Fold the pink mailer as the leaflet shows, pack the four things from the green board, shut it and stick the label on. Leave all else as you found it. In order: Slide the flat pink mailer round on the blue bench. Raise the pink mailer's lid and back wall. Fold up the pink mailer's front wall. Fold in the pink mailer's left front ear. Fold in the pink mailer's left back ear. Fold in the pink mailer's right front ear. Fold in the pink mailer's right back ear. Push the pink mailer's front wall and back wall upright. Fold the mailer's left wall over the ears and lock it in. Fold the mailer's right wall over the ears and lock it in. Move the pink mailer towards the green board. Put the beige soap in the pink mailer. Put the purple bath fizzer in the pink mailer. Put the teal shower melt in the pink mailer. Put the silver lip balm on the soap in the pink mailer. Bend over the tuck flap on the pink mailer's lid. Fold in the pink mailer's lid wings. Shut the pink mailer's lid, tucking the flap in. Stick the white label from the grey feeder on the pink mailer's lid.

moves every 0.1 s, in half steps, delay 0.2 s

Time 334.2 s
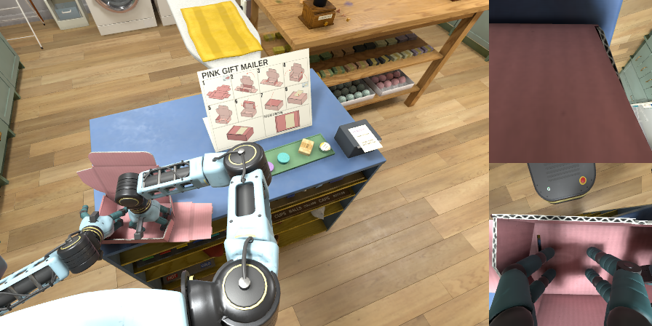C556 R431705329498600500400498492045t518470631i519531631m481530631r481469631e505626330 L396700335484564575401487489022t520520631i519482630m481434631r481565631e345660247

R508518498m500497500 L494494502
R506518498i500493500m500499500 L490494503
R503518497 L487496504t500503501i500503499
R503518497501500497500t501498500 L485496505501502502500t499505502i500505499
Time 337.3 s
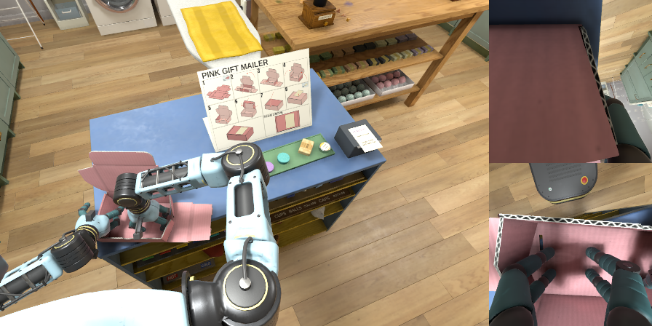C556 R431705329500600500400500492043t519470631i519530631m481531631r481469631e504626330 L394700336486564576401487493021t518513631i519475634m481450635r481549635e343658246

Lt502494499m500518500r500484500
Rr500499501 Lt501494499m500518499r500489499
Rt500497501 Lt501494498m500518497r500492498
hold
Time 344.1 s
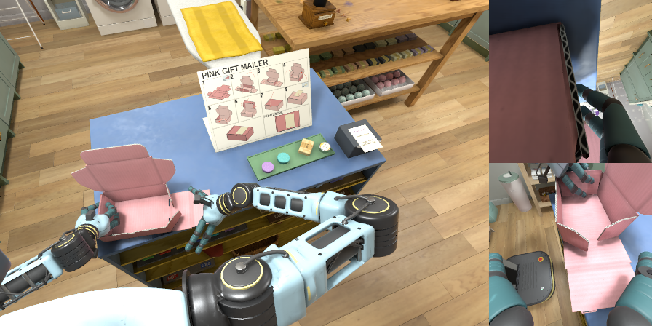C556 R463696329425566495494500600112t518407614i519593614m481595613r481405612e562623297 L394700336486564575401487493024t519512631i519472635m481493631r481519632e343658246

R479502501
hold
hold
hold
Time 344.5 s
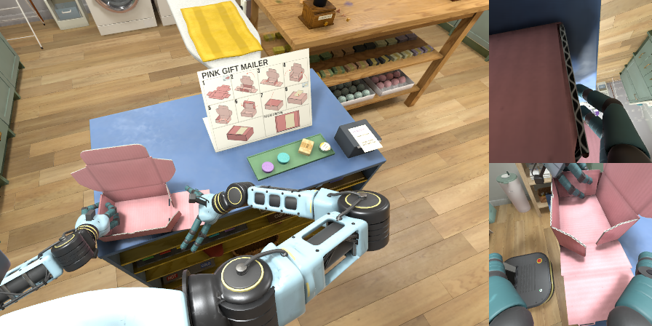C556 R460697329425566496494500600112t518407614i519593614m481595613r481405612e560623300 L394700336486564576401487493024t519512631i519472635m481493631r481519632e343658246

hold
hold
hold
R497500497
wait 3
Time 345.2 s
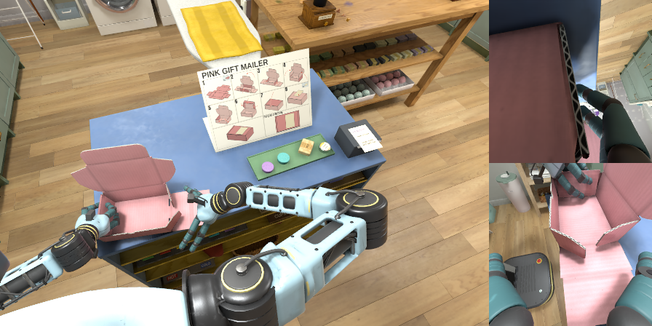C556 R459697329425566496494500600112t518407614i519593614m481595613r481405612e560624300 L394700336486564575401487493024t519512631i519472635m481493631r481519632e343658246

hold
R507502515500488500500
R510504530500478500500
R509506546500474500500
R499506549501478502500
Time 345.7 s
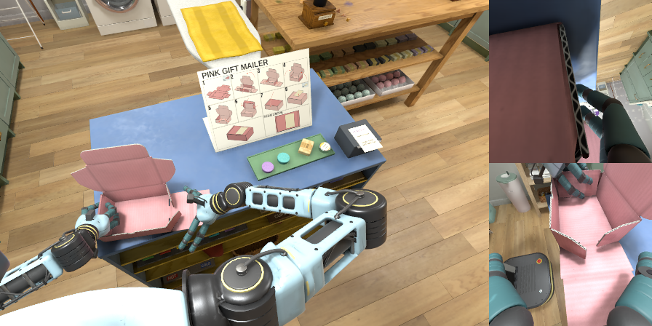C556 R459697329425566495493500600112t518407614i519593614m481595613r481405612e560624300 L394700336486564576401487493024t519512631i519472635m481493631r481519632e343658246

R490506545
R478506537
R470508523
R463508510
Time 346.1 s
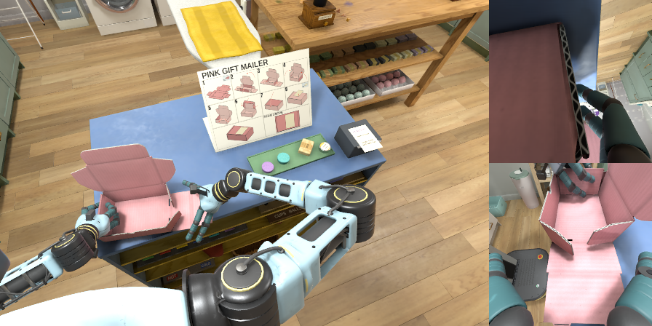C556 R460698337426565486481500598112t518407614i519593614m481595613r481405612e556627304 L394700336486564575401487493024t519512631i519472635m481493631r481519632e343658246

R458510499
R458510495
R468506494
hold
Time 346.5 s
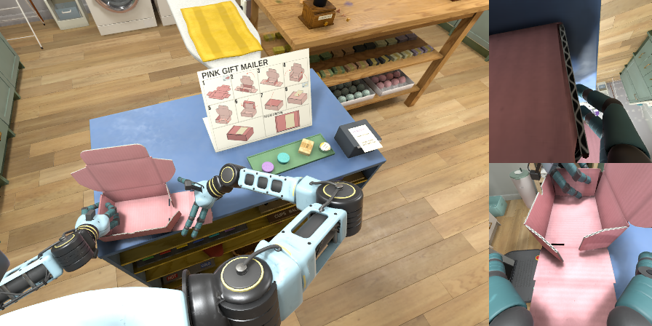C556 R455700340426565485480500598112t518407614i519593614m481595613r481405612e552629308 L394700336486564575401487493024t519512631i519472635m481493631r481519632e343658246

R492500496
hold
hold
hold
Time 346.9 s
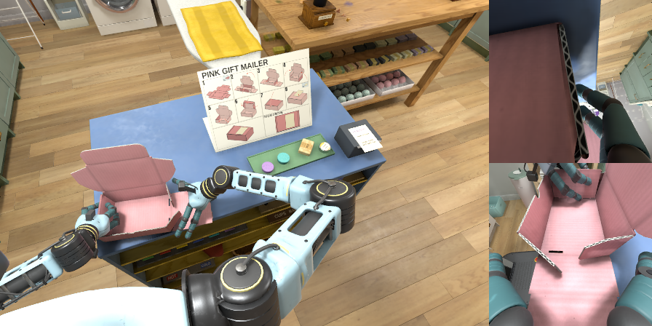C556 R451701339426565485481500598112t518407614i519593614m481595613r481405612e550631310 L394700336486564575401487493024t519512631i519472635m481493631r481519632e343658246

R491500497
R482502495
R473504496
R469504495500498500500
R467504496
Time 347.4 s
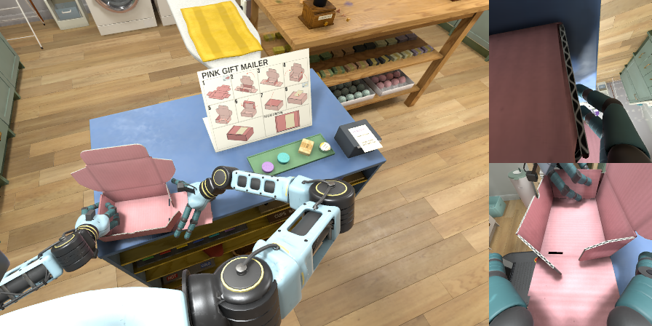C556 R450701339426565486481500598112t518407614i519593614m481595613r481405612e549631310 L394700336486564575401487493024t519512631i519472635m481493631r481519632e343658246

R469504495e477502520
R477502495e482500516
R487500498e489498510
hold
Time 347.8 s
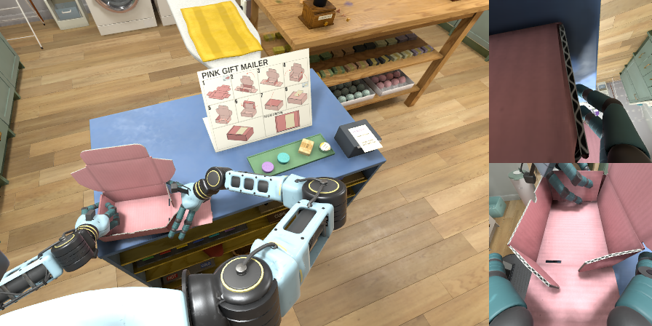C556 R445702338426565485480500598112t518407614i519593614m481595613r481405612e545632313 L394700336486564575401487493024t519512631i519472635m481493631r481519632e343658246

hold
hold
Ri500502499
Rt500507505i500501500m500493505r500507505
